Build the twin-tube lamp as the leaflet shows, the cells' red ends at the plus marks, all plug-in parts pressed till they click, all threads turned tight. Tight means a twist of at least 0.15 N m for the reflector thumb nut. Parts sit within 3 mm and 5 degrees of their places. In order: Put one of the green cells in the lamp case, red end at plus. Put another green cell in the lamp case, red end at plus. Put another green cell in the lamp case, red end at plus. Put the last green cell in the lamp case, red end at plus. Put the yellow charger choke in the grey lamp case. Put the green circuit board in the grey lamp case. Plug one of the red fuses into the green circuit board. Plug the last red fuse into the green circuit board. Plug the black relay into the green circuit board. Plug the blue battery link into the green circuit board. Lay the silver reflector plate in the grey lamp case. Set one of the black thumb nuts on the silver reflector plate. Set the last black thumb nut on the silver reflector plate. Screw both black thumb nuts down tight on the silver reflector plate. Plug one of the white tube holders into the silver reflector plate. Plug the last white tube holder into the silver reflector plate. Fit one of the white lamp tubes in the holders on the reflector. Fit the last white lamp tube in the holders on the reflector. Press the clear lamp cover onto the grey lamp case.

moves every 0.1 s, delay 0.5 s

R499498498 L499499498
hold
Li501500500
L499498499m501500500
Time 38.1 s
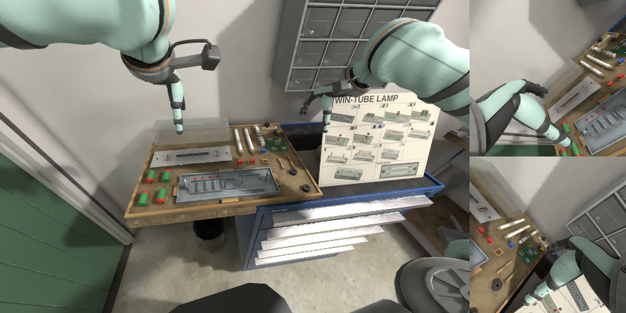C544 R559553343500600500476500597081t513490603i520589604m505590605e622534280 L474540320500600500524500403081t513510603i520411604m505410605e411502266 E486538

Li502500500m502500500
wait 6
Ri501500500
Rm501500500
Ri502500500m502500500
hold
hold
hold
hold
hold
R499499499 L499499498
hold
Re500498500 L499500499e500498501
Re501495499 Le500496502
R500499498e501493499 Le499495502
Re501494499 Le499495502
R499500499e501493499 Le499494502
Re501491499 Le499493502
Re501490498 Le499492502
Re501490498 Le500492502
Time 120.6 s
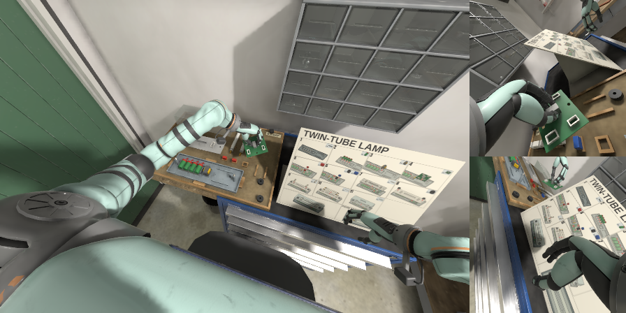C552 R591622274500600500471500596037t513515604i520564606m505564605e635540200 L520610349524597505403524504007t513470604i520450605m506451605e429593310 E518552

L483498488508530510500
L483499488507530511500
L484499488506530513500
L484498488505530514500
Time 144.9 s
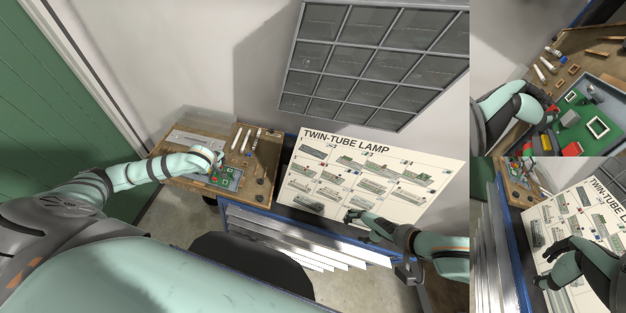C552 R591622274500600500471500596037t513515604i520564606m505564605e635540201 L487632338501600503468503405006t513470604i519452606m506451605e406593297 E518552

R461498512500468500500 L499494499t500502500i500497500m500497500
R461498512500468501500 L499489499t500508500i500492500m500492500
R461498511500468501500 L501485501t500511500i500488499m500489500
R461498511501468500500 L509481513499500500500
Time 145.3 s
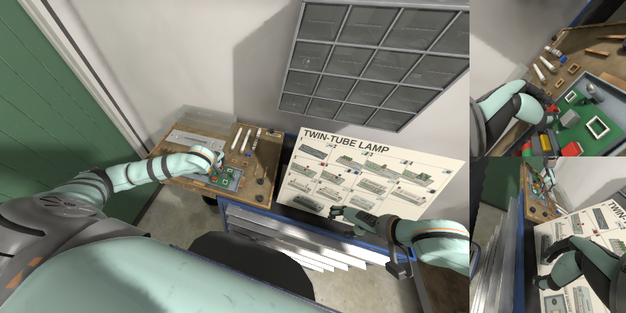C552 R577622279500600500438500579037t513515604i520564606m505564605e637551214 L487632338501600503468503405009t512472605i520450606m506450606e406594297 E518552

R462498512500470500500 L517480524497499501500i500495500
R469499510500477500500 L517484523
R479499506500485500500 L512489516499500500500
R489498501 L506493507
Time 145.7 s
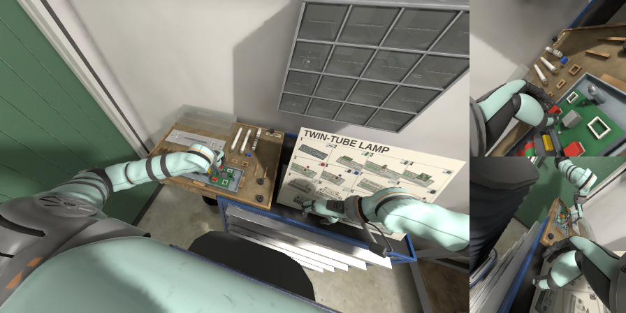C552 R560622285500600500408500539037t513515604i520564606m505564605e634559234 L487630338501600503468503405019t512476605i520445606m506444605e407592298 E518552

R496498498501499500500 L501496500
R499498497
hold
hold
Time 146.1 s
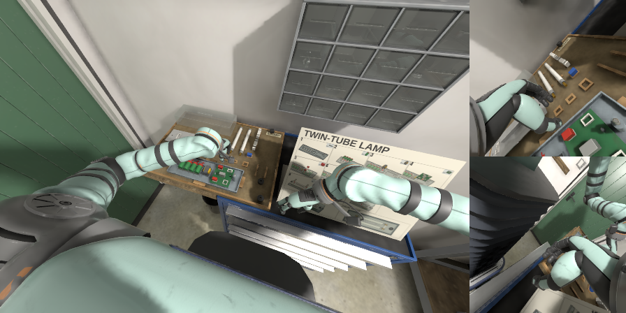C553 R545622289500600500400500500037t513515604i520564606m505564605e626564252 L494623346500600500469500405033t512483604i520437606m506438605e415590305 E518552

hold
R500500501
R501500500 L500499500
L500499499
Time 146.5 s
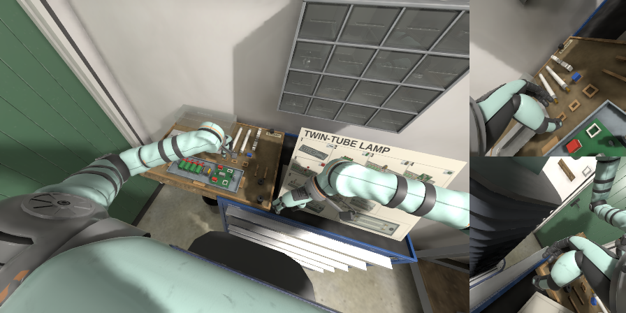C553 R543622290500600501400500497037t513515604i520564606m505564605e625564253 L494622348500600500469500405034t512484604i520437606m506437605e416590306 E518552

hold
hold
hold
hold
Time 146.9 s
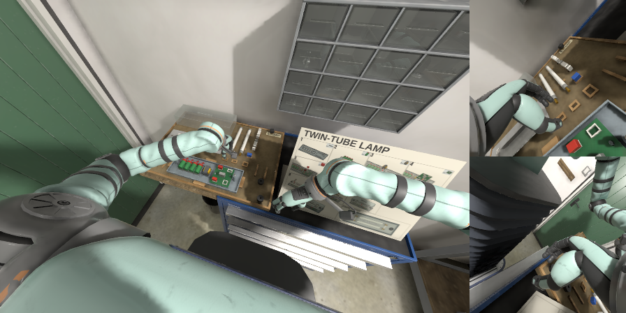C553 R543622290500600500400500497037t513515604i520564606m505564605e625564253 L494622348500600500469500405034t512484604i520437606m506437605e416590306 E518552

L500498499
R499498499e500501501 Le500499504
Re501503501
R500498499e501503501 Le500504504
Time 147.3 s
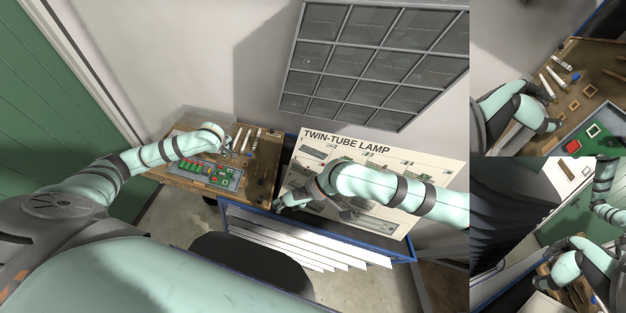C553 R544622290500600500400500497037t513515604i520564606m505564605e625564253 L495622348500600500469500405034t512484604i520437606m506437605e416590306 E518552

Re502503502 L500497499e501505505
Re502504502 Le501507505
Re502505502 Le501508506
Re502505503 Le501508507
Re502506503 Le501509508
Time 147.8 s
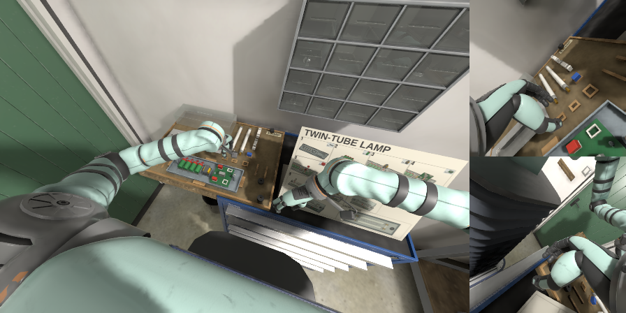C553 R543620290500600500400500497037t513515604i520564606m505564605e626563253 L495620348500600500469500405034t512484604i520437606m506437605e415589307 E518552

Re503507503 Le501510509
Re503507503 L500497499e502510509
Re502507503 Le502509510
Re502507503 Le502508510
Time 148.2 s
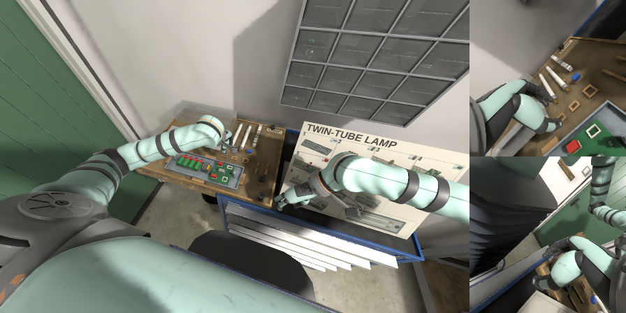C553 R543615289500600501400500497037t513515604i520564606m505564605e626560253 L494615347500600500469500405034t512484604i520437606m506437605e415587309 E518552

Re502507503 L499498499e502508510
Re502507503 Le502507511
Re502508503 Le502507512
Re502509504 Le502506512
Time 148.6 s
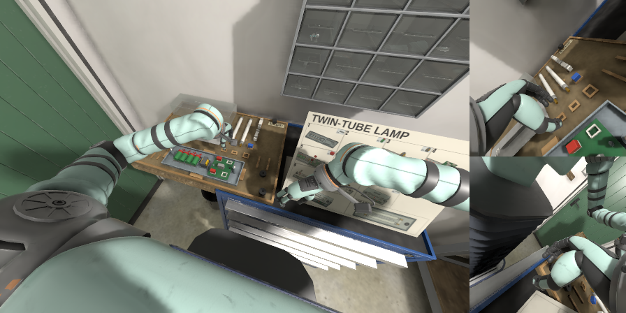C554 R543606288500600501400500497037t513515604i520564606m505564605e627554253 L494606346500600500469500405034t512484604i520437606m506437605e415582311 E518552

Re502508504 Le502505512
Re502508504 Le502504512
Re502509504 Le502504512
Re502510504 Le502504512
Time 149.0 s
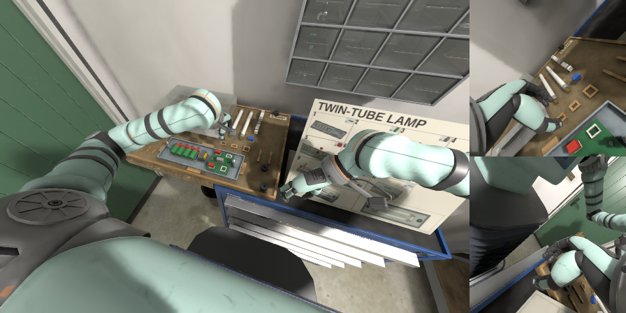C555 R542596285500600501400500497037t513515604i520564606m505564605e627548252 L493596343500600500469500405034t512484604i520437606m506437605e415576314 E518552

Re502510504 Le502503512
Re502510504 Le502502511
Re501510504 Le502502510
Re501510504 Le502502509
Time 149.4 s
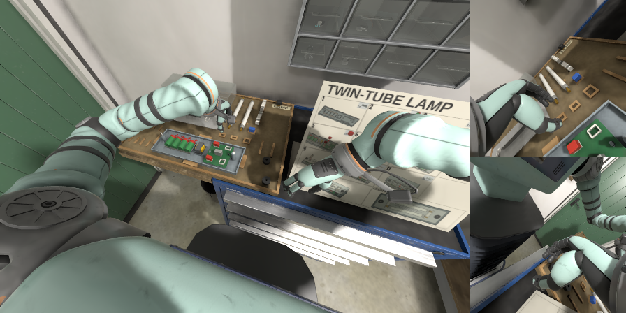C556 R541586282500600501400500497037t513515604i520564606m505564605e627541250 L492586340500600500469500405034t512484604i520437606m506437605e414568315 E518552

Re501510504 L500499499e502502509
Re501508504 Le502502508
R500500499e501507504 Le501502506
Re501507503 Le501502504
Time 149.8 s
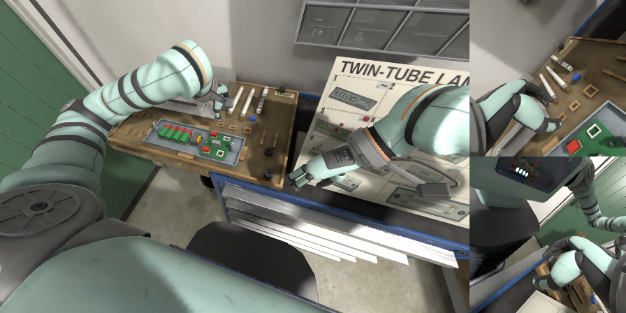C558 R540575278500600501400500497037t513515604i520564606m505564605e627534247 L490575336500600500469500405034t512484604i520437606m506437605e413558316 E518552

Re500506503 L500500498e501503503
Re500505502 Le501503503
R499500499
hold
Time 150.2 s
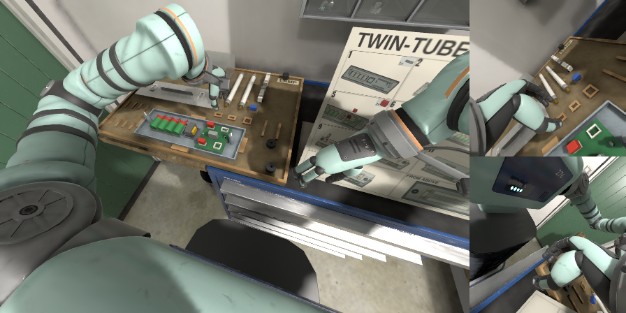C560 R538566274500600501400500497037t513515604i520564606m505564605e626528245 L489566332500600500469500405034t512484604i520437606m506437605e412549315 E518552

hold
hold
hold
L517494514498511504500t501501500i500499500m500499500
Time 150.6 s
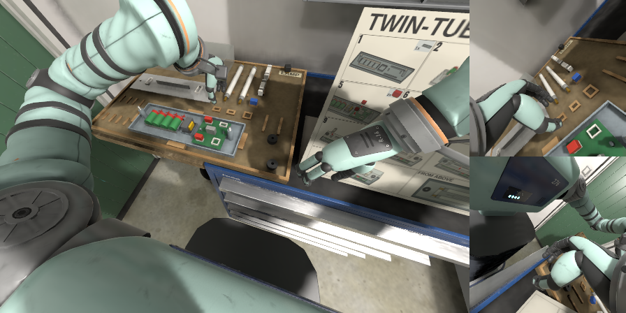C561 R538562272500600501400500497037t513515604i520564606m505564605e626526244 L488563330500600500469500405034t512484604i520437606m506437605e412546314 E518552

L535489529496521508500e545515519
L542488534495525509500t500501500e556515519
L542489534495526507500t500501500e558514514
L541493534497527503500e557520507
L540500533499528498500e557525501
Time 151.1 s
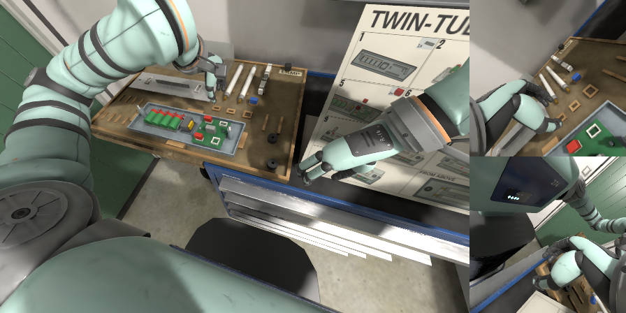C561 R538562272500600501400500497037t513515604i520564606m505564605e626526244 L489562331499600500467499406034t512484604i520437606m506437605e416547316 E518552

L539504533500528496500e555520497
L539506533501527496500e553509495
L539509532504527493500
L538514531506527490500
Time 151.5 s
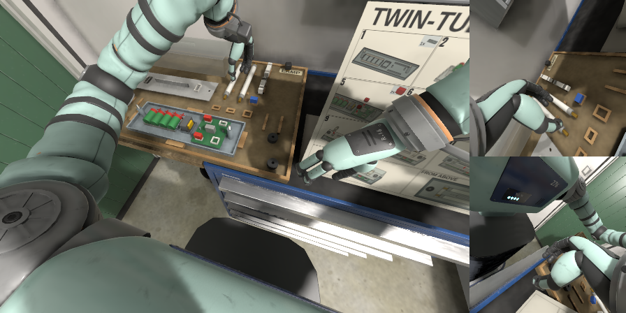C561 R537562272500600500400500497037t513515604i520564606m505564605e625526244 L507557346486599494435486425036t513485604i520437606m506436605e440552322 E518552

L534519530509525488500
L531521527511522486500
L523517521509516489500
R499499499 L514512514506510494500
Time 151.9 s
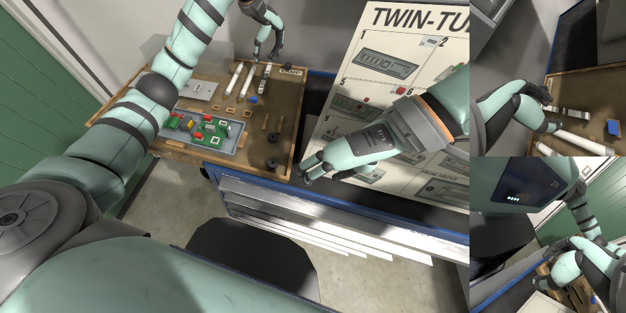C561 R537562272500600501400500497037t513515604i520564606m505564605e625526244 L525558361490599497409489459036t513485604i520437606m506436605e462555320 E518552

L507507506504505498500
L501503501
hold
L498499498
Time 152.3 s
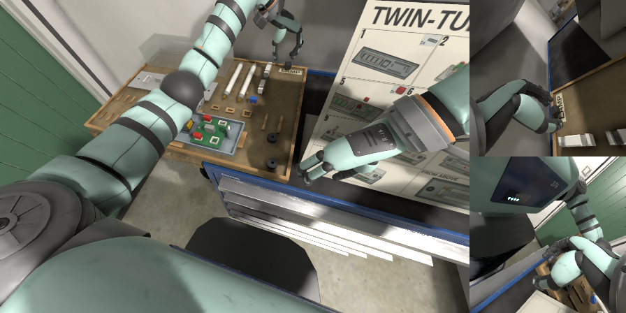C561 R537562272500600501400500497037t513515604i520564606m505564605e625526244 L540567374508599508401509494036t513485604i520437606m506436605e474551317 E518552

hold
hold
hold
hold
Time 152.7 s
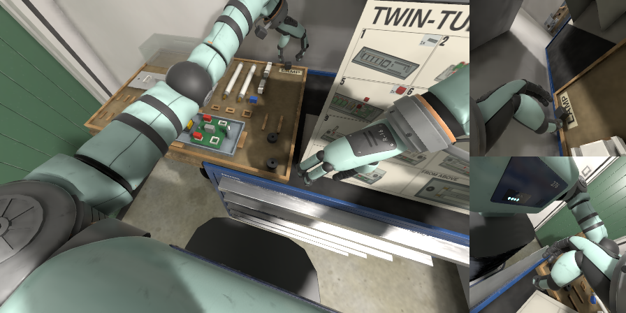C561 R537562272500600501400500497037t513515604i520564606m505564605e625526244 L543570377511599511401511501036t513485604i520437606m506436605e476548317 E518552

hold
L497498497
L497498496
hold
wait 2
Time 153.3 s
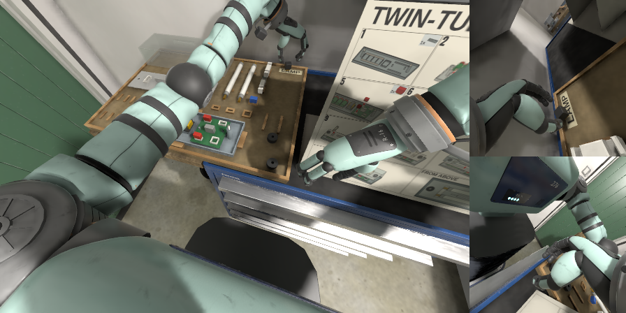C561 R537562272500600501400500497037t513515604i520564606m505564605e625526244 L544570377512599512401512501036t513485604i520437606m506436605e476549317 E518552

L498505497t500495500i500505500m500505500
L498511496500501499500
L498510497t500498500i500502500m500501500
L498506498t500492499i500505499m499503499
Lt500499500i500502500m500501500
